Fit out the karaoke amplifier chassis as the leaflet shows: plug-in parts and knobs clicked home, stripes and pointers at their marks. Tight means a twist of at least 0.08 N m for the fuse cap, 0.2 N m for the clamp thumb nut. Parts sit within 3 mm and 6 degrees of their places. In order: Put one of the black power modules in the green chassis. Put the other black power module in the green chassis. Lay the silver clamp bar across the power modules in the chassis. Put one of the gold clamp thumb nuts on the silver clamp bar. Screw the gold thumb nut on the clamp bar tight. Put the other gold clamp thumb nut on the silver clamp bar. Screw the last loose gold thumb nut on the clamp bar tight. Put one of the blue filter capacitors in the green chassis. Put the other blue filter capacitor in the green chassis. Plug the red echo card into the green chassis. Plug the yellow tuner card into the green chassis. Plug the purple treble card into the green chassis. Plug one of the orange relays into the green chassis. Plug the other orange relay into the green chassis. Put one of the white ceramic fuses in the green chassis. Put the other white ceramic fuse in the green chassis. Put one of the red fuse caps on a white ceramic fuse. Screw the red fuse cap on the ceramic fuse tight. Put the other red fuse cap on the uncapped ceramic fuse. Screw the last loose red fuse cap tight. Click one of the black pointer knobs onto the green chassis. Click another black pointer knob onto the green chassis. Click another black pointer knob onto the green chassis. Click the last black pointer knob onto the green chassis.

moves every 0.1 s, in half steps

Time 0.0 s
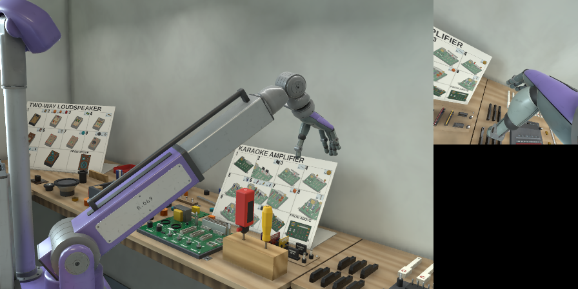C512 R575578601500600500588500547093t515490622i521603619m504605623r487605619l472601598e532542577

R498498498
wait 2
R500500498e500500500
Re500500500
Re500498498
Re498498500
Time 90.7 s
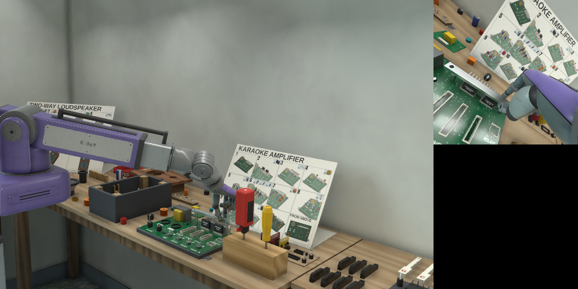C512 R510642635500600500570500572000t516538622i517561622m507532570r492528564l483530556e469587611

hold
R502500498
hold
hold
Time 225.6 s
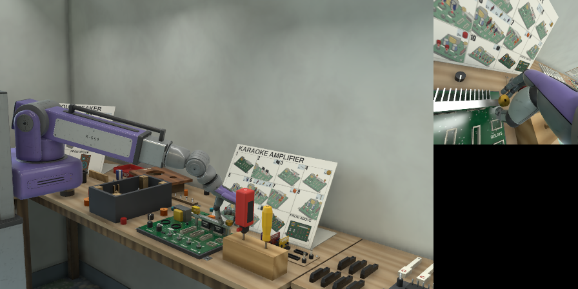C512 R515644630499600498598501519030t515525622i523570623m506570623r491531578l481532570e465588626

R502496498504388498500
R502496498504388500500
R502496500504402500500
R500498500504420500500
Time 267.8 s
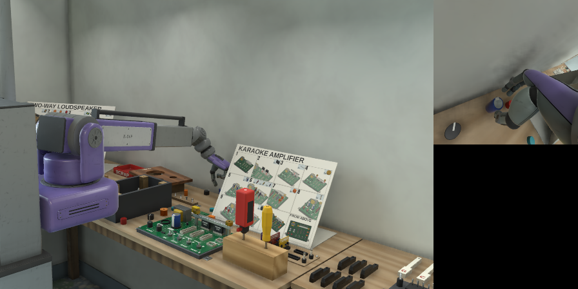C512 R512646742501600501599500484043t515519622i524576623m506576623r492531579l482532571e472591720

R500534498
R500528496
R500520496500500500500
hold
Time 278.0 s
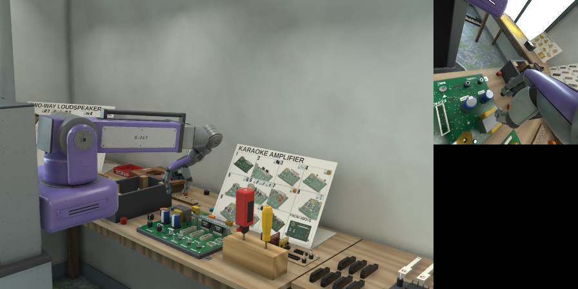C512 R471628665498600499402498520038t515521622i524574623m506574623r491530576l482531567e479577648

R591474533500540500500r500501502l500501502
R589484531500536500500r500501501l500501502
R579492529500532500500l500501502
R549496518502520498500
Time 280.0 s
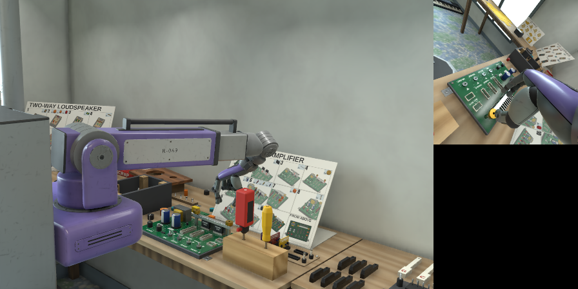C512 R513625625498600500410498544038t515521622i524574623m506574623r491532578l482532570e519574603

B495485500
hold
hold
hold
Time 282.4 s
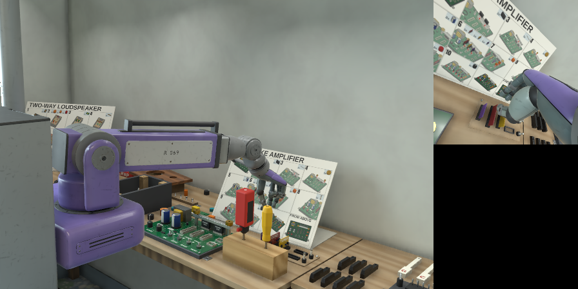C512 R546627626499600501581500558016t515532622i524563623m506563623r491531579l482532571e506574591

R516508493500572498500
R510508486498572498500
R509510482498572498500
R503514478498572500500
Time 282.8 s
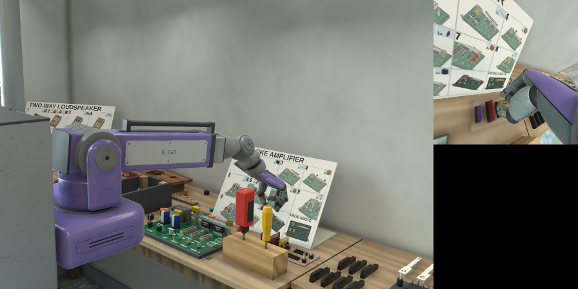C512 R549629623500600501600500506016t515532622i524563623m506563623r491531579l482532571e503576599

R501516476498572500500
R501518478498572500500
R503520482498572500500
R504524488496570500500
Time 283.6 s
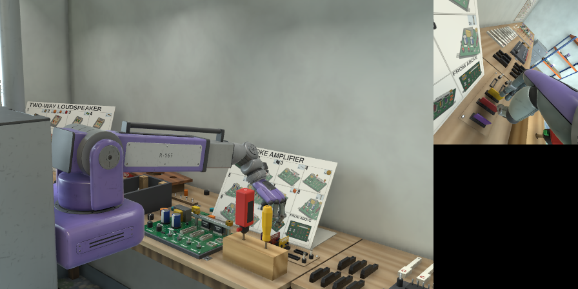C512 R550639619500600500574500433016t515532622i524563623m506563623r491531579l482532571e509584616

R500514498
hold
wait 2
R500500498
hold
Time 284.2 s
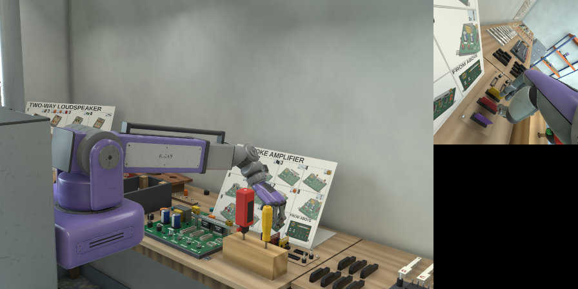C512 R550640618500600500574500433016t515532622i524563623m506563623r491531579l482532571e510586617

hold
hold
R504512502
R508524504
R508528504
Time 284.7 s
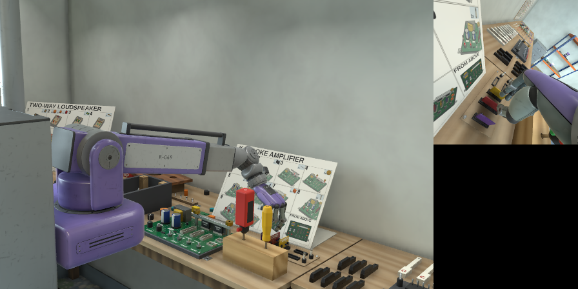C512 R551643619500600499574500433016t515532622i524563623m506563623r491531579l482532571e510588618

R506524502
R502528500
R500532498
R500528498
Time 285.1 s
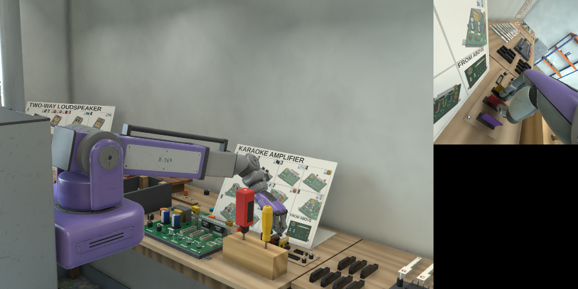C512 R552649619500600499574500433016t515532622i524563623m506563623r491531579l482532571e511593618

R500518498
R500508498
hold
hold
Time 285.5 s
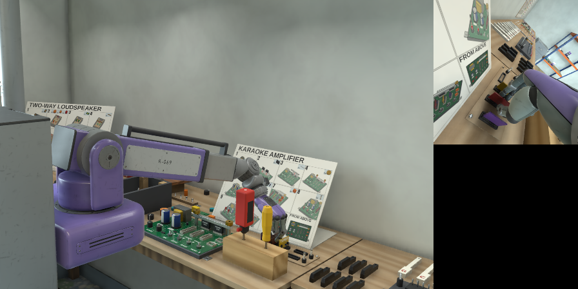C512 R552652619500600500574500433016t515532622i524563623m506563623r491531579l482532571e511595618

hold
Rt500504500i500496499m500496500
Rt500506500i500494499m500495500
Ri500496499m500495500
Rt500505500i500499500m500495500
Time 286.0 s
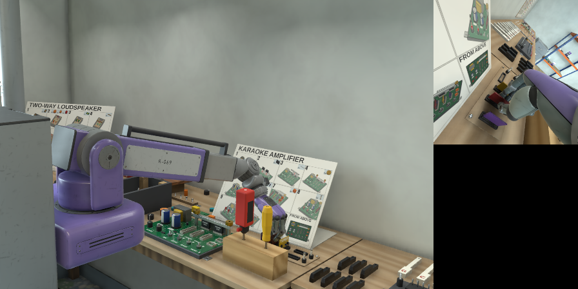C512 R552652619500600500574500433005t515538622i524558622m506558623r491531579l482532571e511595618

Rt500505500i500498500m500495500
Rt500505500i500496499m500495500
Rt500505500i500496499m500495500
Rt500500499i500496499m500500499
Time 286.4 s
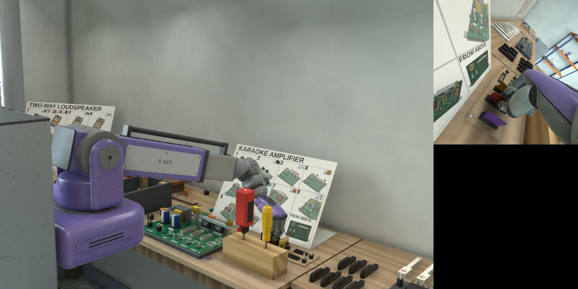C512 R552652619500600500574500433000t515540623i524555621m507554624r491531579l482532571e511595618

Rt500509496m499496497r500500498l501500499
Rt502517492i498495498m499492495r500499496l501499496
Rt503523489i498492497m499488494l502499496
Rt503521490m499489495r500499496l502499496
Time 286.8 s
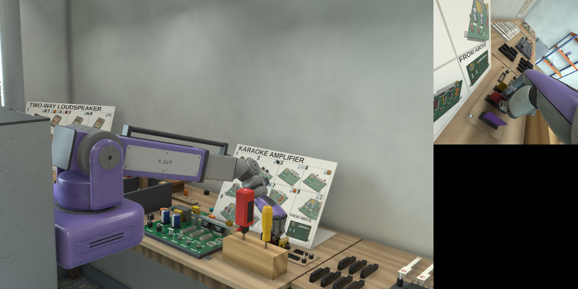C512 R552652619500600500574500433000t515542622i524554621m507554622r491531575l483531567e511595618

Ri498491497r500499496l502500496
Rr500499496l501499496
Rr500499496l501499496
Rr500499496l500499496
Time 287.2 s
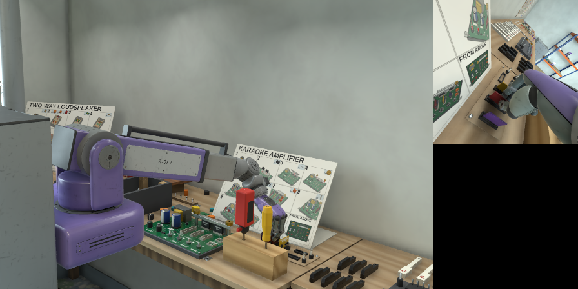C512 R552652619500600500574500433000t515542622i523554621m505553623r492530572l484531562e511595618

hold
Rr500499496l500500498
R500496498r500499496l501501498
R500494498
R500482498r500500496l500501499
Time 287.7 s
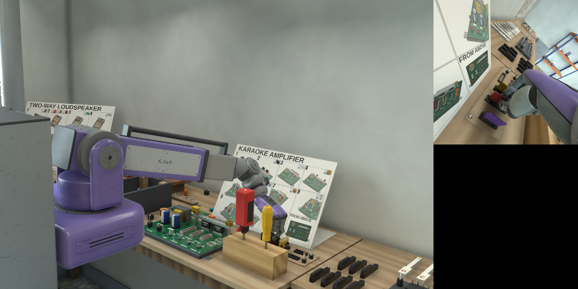C512 R552651619500600500574500433000t515542622i523554621m505553623r492528567l484531558e511595618

R498464500
R488444504
R468426509
R441422516
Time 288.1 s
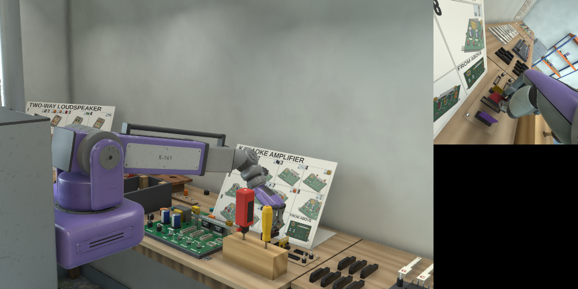C512 R549641620500600500574500433000t515542622i523554621m505553623r492528565l483531557e509586619

R417434521
R403452527
R395466530
R391478532500502502500
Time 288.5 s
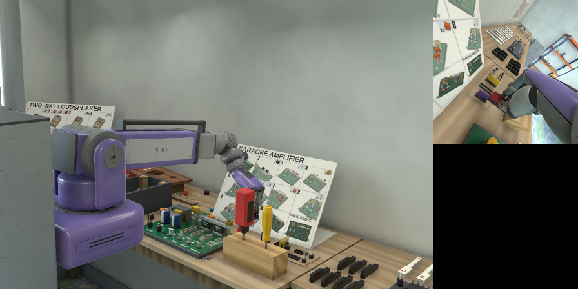C512 R534631625501600500574499433000t515542622i523554621m505553623r492528565l483531557e493578622

R389486532
R389492532
R389496532
R389498532
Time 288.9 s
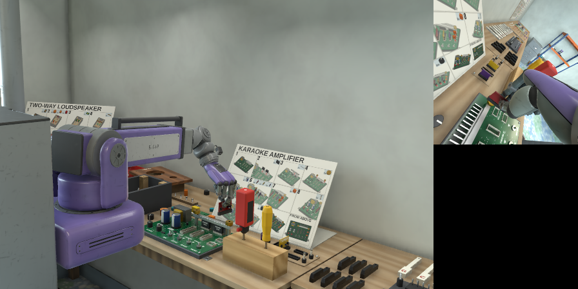C512 R509629633501600500573499432000t515542622i523554621m505553623r492528565l483531557e474576627

R387502532
R391510532500502502500t502520490r500501498
R399524530
R421538523
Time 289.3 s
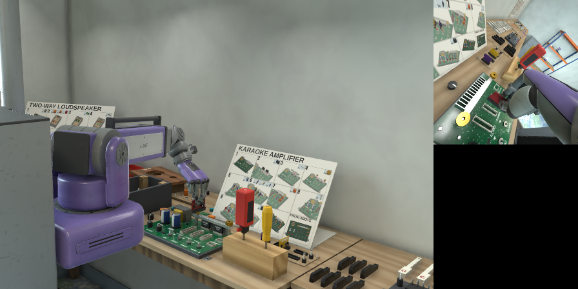C512 R487631639501600499573499431000t515542622i523554621m505553623r492529565l483531557e457577632

R456548510
R486542501
R498526500
R500510500
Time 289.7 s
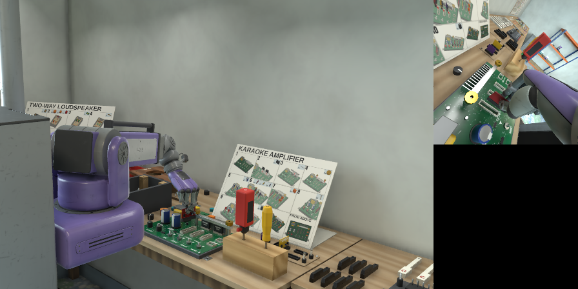C512 R481638641500600499573499431000t515542622i523554621m505553623r492529564l483531557e452584634

hold
R500500498
hold
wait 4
R504508498504496504500
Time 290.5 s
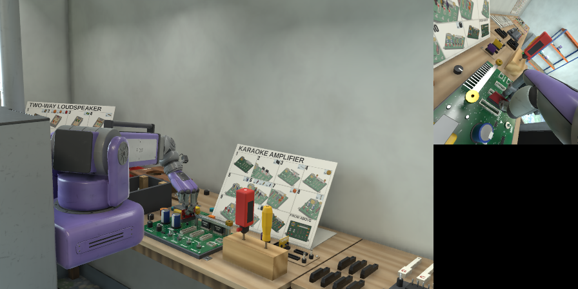C512 R481639641500600500573500432000t515542622i523554621m505553623r492529564l483531557e452584634

R504516500508492506500
R504524498508494504500
R502524498504498502500
R500522498
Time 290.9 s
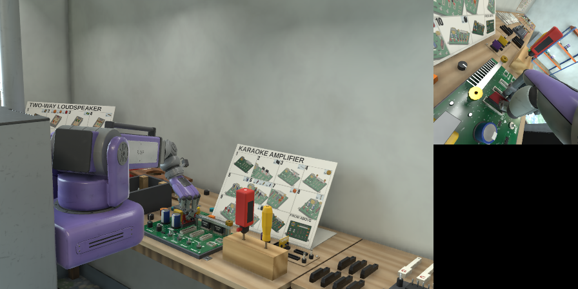C512 R482644642497600503575505434000t515542622i523554621m505553623r492529564l483531557e453587631

R500518500
R500516498
R502514498
R502512498
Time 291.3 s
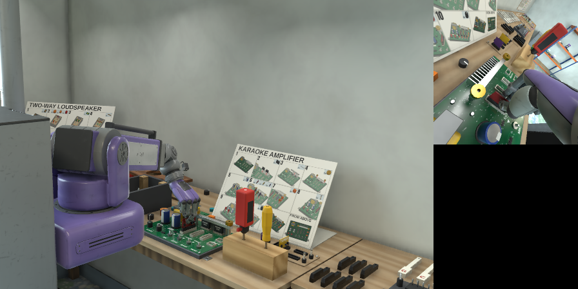C512 R482647642497600503575505434000t515542622i523554621m505553623r492529564l483531557e454590632

R500512498
R500510498
hold
hold
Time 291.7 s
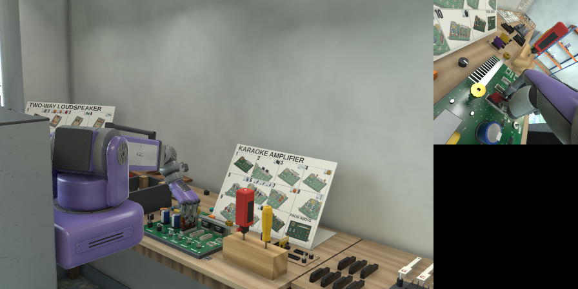C512 R481648641497600503575505434000t515541622i523553621m505553622r492529564l483531557e453590632

R502508500
hold
R502510500
R502512500
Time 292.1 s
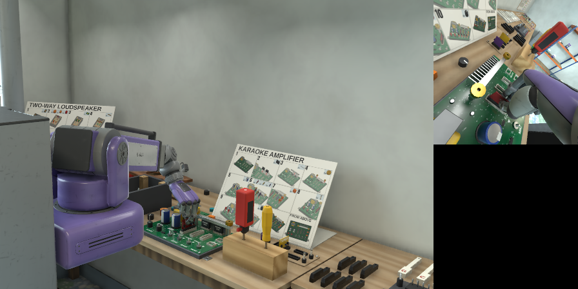C512 R481648641497600503575505434000t515542622i523553621m505553622r492529564l483531557e453590632

R502516500
R502518500
R502520500
R502520498
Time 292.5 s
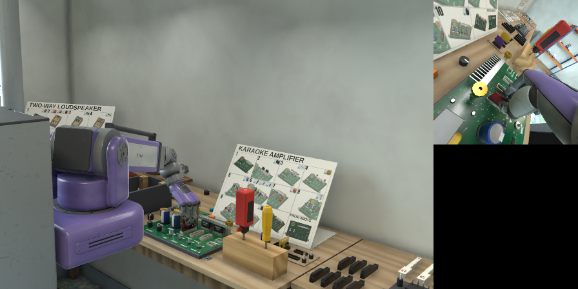C512 R482649642497600503575505434000t514541622i523553621m505552622r492529564l483531557e454592632

R500514498
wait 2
R502506498t501511496i499496499m500495498r500500499
R502500498t500499500i500499500m500499500r500501500l500501500
R502496498i500501500m500501500r499500500l499500500
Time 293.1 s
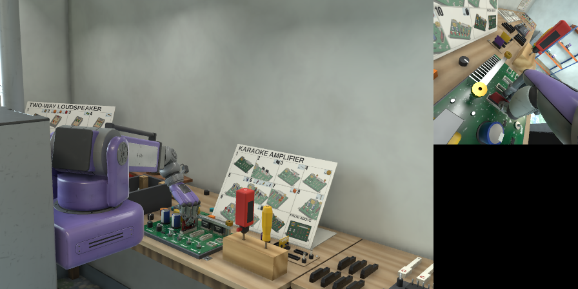C512 R482649642497600504575505434000t515541622i523553621m505553622r492529564l483531557e454591632

R500494498r500500499l500499500
R500494498t500500499i500501500m500501499r500499500l500499500
R500488498500498500500i500501500m500501499l501500500
R502468500500494500500t500496500i500505502m500505500r500500501l501500501
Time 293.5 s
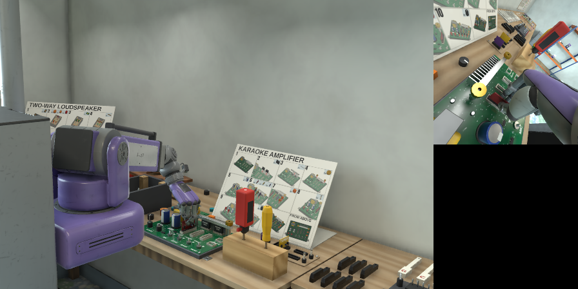C512 R481648642497600503575505434001t515538622i523555621m505554622r492529565l482531556e453590632

R506448504500484500500t500493500i500508502m500508501r500501505l500501505
R521436515500464500500t500494500r500501506l500499508
R539436527500444498500m501504500r499500504l500501507
R562444544500434498500m501502500r499500506l500500506
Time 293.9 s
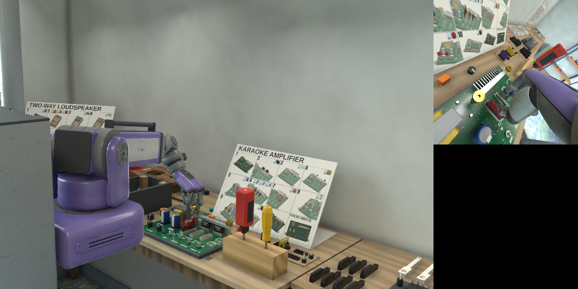C512 R485637645496600502588505453015t514532622i523562623m506562623r492529571l482531563e454581629

R580456551500432498500i501501500l500500505
R591466539502430498500r500501503l500500505
R596474515502428498500r500501502
R596480493502428498500r500501502
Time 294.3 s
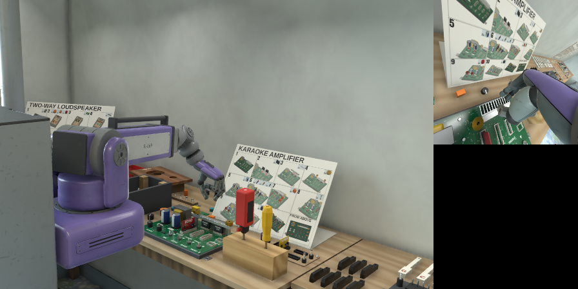C512 R500630652496600500600504493016t514532622i524563623m506563623r492530576l482531568e467575626

R597484479502428498500r500501502l500501502
R595488469502428498500
R593492461504428498500
R590494453504428498500l500501501
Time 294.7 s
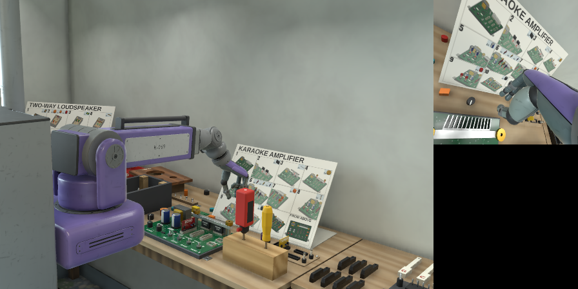C512 R521627647496600498588505548016t514532622i524563623m506563623r492531578l482532570e485573612

R588496447504428496500
R578496443504428496500
R564498438502428498500
R546498434502428500500
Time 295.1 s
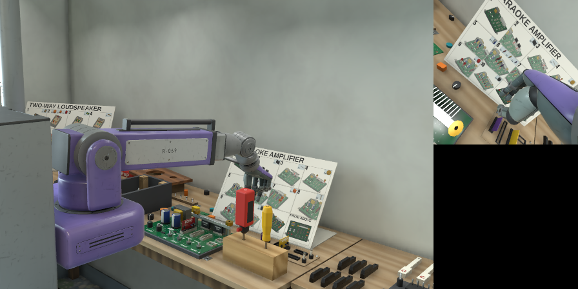C512 R535627638498600498559502581016t514532622i524563623m506563623r492531578l481532570e506573596

R534498431502428500500
R526500435502428500500
R526502439502428500500
R534504449500428500500
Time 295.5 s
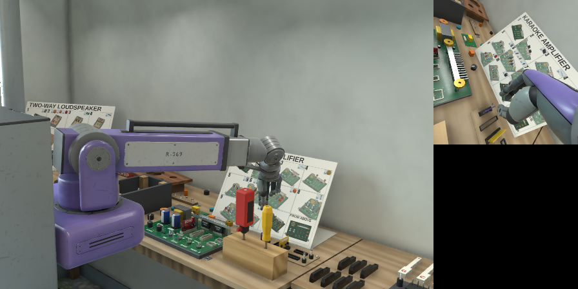C512 R543627624500600499507501600016t514532622i524563623m506563623r492531578l481532570e522574584

R546506458500428500500
R555512466500428502500
R561520472500428502500
R561532476498428502500
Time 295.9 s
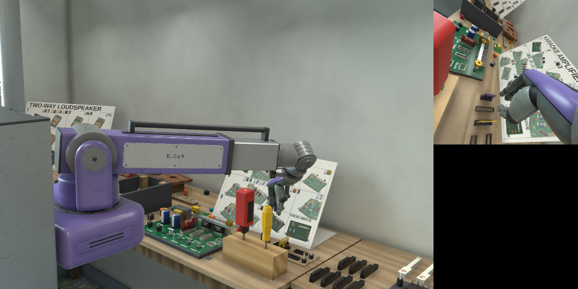C512 R551628617501600500464500593016t514532622i524563623m506563623r492531578l481532570e545576583

R551542482498432502500
R530548487498450502500
R512546494498470500500
R502532498498486500500
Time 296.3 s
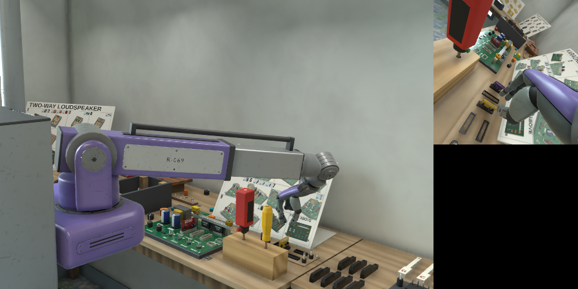C512 R560638614500600500428500570016t514532622i524563623m506563623r492531578l481532570e559584587

R500516500
R498504498
R498502498
hold
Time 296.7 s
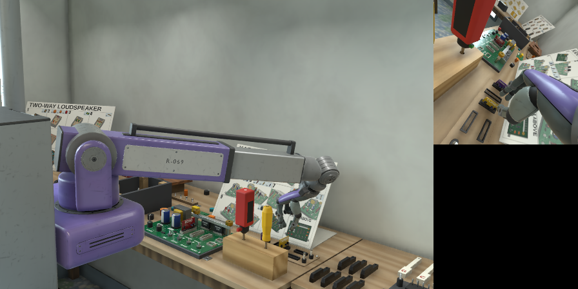C512 R560640614500600500427500568016t514532622i524563623m506563623r492531578l481532570e560586588

hold
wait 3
R494512498
R488524496
R488528496
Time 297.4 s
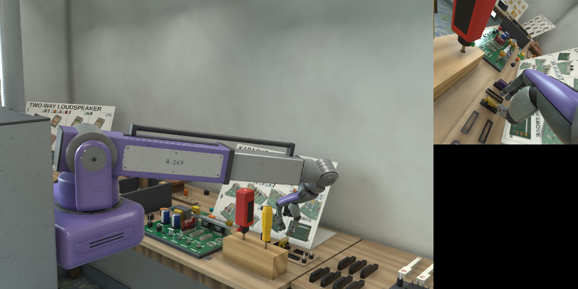C512 R559643613500600500427500568016t514532622i524563623m506563623r492531578l481532570e559588588

R492524496
R496528498
R498532498
R500528498
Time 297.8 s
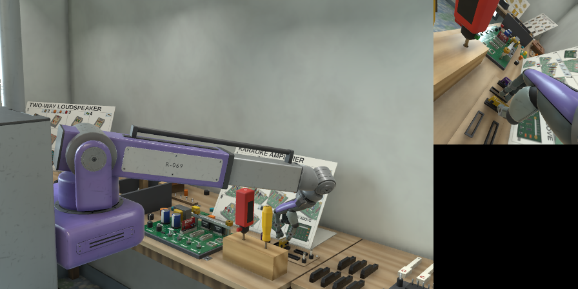C512 R558649613500600500427500568016t514532622i524563623m506563623r492531578l481532570e558594587

R500518498
hold
R498502500
hold
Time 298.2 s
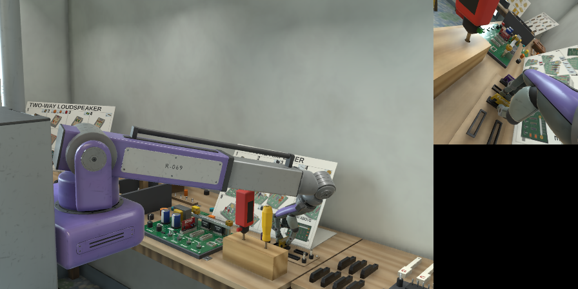C512 R558652613500600500427500568016t514532622i524563623m506563623r492531578l481532570e559596587

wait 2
Rt501503500i500495499m500497500
Rt501504500i500494499m500495500
hold
Rt500504500i500497499m500495500
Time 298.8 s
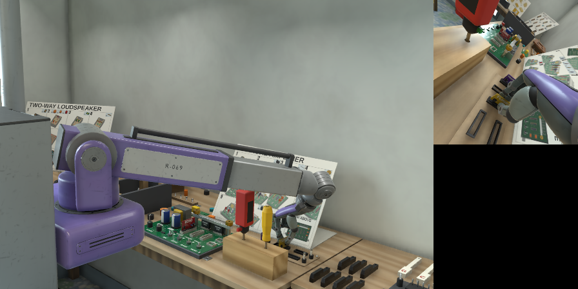C512 R558652613500600500427500568008t515535622i524558622m506559623r492531578l481532570e558596587

Ri500495499m500495500
Rt500503500m500495500
Rt500503500i500502500m500495500
Rt500504500i499500500
